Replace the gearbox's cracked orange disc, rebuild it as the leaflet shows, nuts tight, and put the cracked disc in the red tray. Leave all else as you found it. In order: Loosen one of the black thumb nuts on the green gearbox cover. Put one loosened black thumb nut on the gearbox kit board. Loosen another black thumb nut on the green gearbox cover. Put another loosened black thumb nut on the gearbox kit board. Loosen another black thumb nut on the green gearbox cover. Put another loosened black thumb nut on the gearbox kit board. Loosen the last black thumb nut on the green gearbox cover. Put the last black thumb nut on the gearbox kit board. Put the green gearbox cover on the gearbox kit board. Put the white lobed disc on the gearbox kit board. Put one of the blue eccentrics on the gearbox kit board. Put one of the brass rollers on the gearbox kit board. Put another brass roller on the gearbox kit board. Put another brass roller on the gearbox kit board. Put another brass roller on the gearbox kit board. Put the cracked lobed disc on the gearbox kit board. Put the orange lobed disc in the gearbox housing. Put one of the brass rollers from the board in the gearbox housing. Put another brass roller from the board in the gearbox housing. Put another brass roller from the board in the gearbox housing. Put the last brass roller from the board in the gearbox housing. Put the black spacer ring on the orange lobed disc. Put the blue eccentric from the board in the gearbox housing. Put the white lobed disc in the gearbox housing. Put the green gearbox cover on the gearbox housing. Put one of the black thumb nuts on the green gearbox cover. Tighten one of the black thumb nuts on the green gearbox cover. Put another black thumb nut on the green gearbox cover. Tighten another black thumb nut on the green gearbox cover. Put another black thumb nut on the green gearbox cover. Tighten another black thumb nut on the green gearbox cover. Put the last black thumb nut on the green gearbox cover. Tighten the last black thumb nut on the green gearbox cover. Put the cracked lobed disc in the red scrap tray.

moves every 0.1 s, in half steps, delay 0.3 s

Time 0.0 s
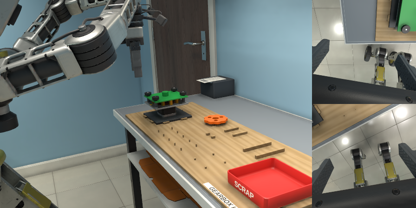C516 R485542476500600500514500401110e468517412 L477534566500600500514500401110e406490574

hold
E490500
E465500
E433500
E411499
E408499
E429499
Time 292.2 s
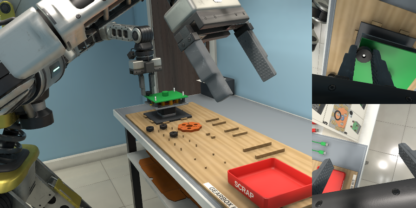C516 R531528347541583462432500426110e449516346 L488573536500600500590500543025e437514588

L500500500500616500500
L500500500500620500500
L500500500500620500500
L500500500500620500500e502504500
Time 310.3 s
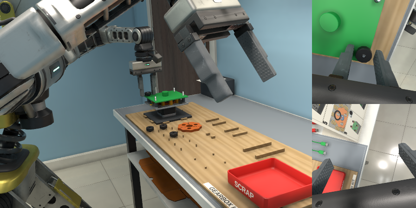C516 R531528347541583462432500427110e449516345 L488574536500600500423500436034e438518588

L500500500500382500500
L500500500500382500500e500492498
L500500500500382500500
L500498500500382500500
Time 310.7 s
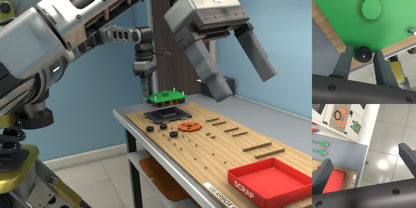C516 R531528347541583462432500427110e449516346 L488574536500600500499500400034e438518588

L498500500500384500500e498492498
L500500500500384500500
L500500500500382500500
L500500500500390500500e498492500
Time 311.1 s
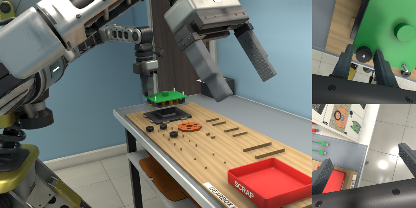C516 R531528347541583462432500427110e449516346 L488574536500600500568500426034e438516588

L500500500500430500500
L500500500500474500500
L500500500
L500500500
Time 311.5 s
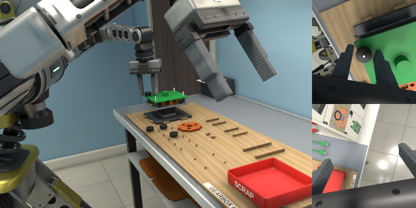C516 R531527347541583462432500426110e449516346 L488574536500600500600500492034e438514588

L500500500500500500480
hold
hold
hold
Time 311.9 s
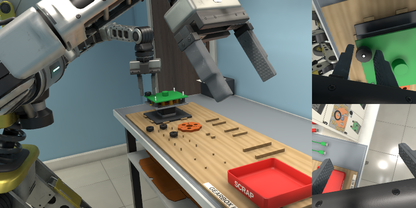C516 R531528347541583462432500427110e449516346 L488574536500600500600500492025e438514588

L500500500500508500500
L500500500500548500500
L500500500500592500500
L500500500500614500500e500504502
L500500500500618500500
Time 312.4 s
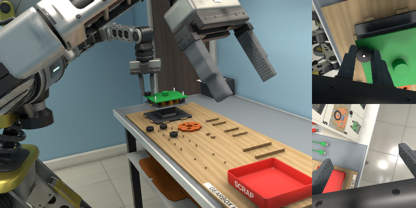C516 R531528347541583462432500427110e449516346 L488574536500600500598500478025e438515588

L500500500500618500500
L500500500500618500500e500508502
L500500500498618500500
L500500500498618500500e500504500
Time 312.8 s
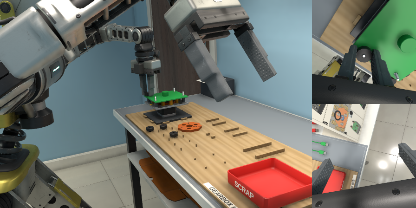C516 R531527347541583462432500426110e449516345 L488574536500600500548500412025e438516588

L500500500500618500500
L500500500500618500500
L500500500500618500500e500504500
L500500500500618500500
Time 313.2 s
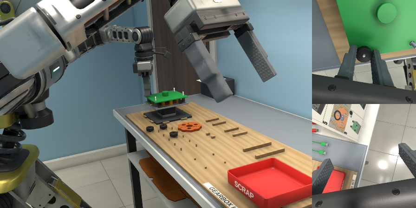C516 R531527347541583462432500426110e449516345 L488574536500600500464500407025e438518588

L500500500500618502500
L500500500500618502500e502502500
L500500500500618500500
L500500500500618500500
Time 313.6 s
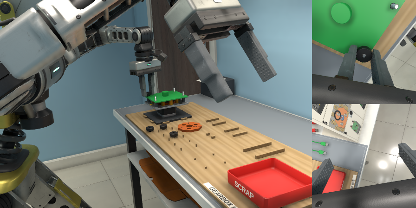C516 R531528347541583462432500427110e449516346 L488574536501600500410501457025e438519589

L500500500500618502500e502502500
L500500500500618502500
L500500500500618500500
L500500500500612500500
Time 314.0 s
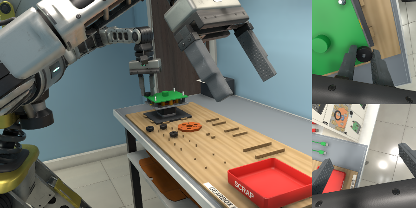C516 R531527347541583462432500426110e449516346 L488574536500600500414500550025e438520589

L500500500500574500500
hold
L500500500500506500500
hold
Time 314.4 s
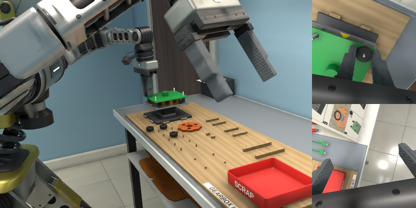C516 R531528347541583462432500426110e449516346 L488574536500600500469500595025e439521589

L500500500500502500515
L500500500500500500510
hold
hold
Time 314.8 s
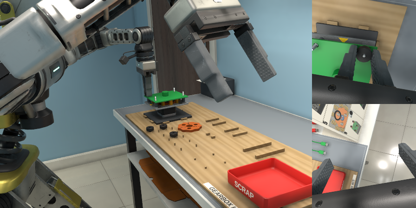C516 R531528347541583462432500427110e449516346 L488574536500600500471500596033e439521589

L500498500e500490498
L500480500
L500462496500498500500
L501456488500486500500
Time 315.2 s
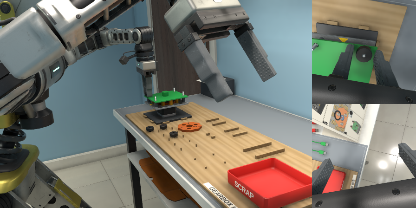C516 R531527347541583462432500426110e449516346 L488574536500600500471500596035e439521589

L501460476500472500500
L502476462500456500500
L502492450500444500500
L502500444500436500500e535476474
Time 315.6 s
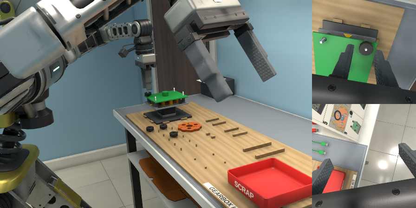C516 R531528347541583462432500427110e449516345 L488565533500600500458500591035e440517587

L502500444500434500500e535474470
L502500444500432500500e535476468
L503500442500432500500e538478466
L503500442500432500500e536476464
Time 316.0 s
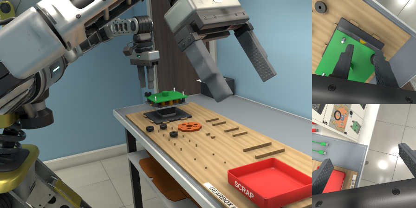C516 R531528347541583462432500427110e449516346 L488565521500600500421500562035e447512582

L503500442500432500500e534476461
L503500442500432500500e532478461
L502500444500432500500e530478459
L502510444498434500500e530480457
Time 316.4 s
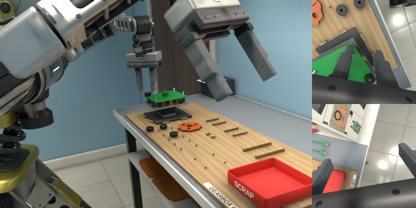C516 R531528347541583462432500427110e449516346 L489565510500600500403500522035e455507574

L502524448498438500500
L502552462500456500500
L501574478500474500500
L500568492
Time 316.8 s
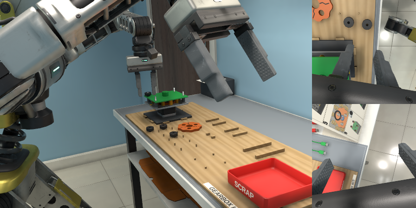C516 R531527347541583462432500426110e449516345 L489567498500600500403500474035e462503564

L500546498
L498524500
hold
hold
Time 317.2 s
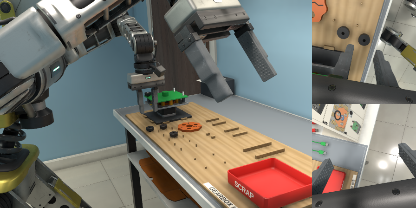C516 R531528347541583462432500427110e449516345 L489581495500600500407500463035e466508561

hold
L500518500500498500500e502502496
L500538500e506510496
L500548500
L500546500
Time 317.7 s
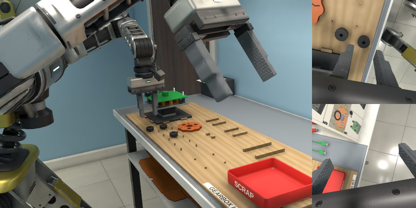C516 R531528347541583462432500427110e449516345 L489583495500600500407500463035e467509561

L502536500
L500526502
L500514500
hold
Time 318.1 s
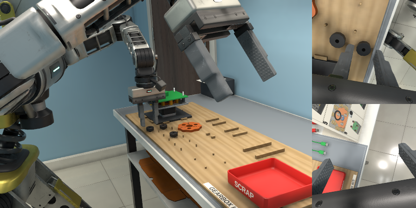C516 R531527347541583462432500426110e449516346 L489592495500600500407500463035e469513560

hold
hold
L500498500500500500480
hold
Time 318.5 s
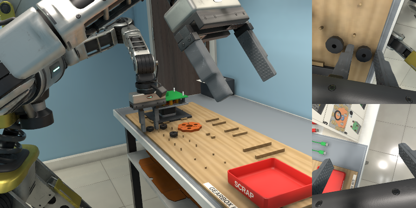C516 R531528347541583462432500426110e449516346 L489594495500600500407500463035e469514560

L500500500
hold
L500492500
L500474500
L500452500
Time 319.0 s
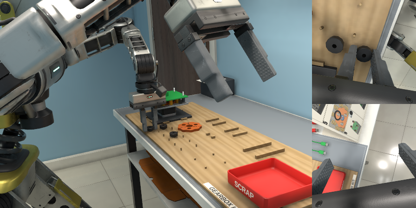C516 R531528347541583462432500426110e449516346 L489594495500600500407500463025e469514560

L500432500e484464505
L500412500e478454505
L500396500e476452505
L504392506500492500500e474456505
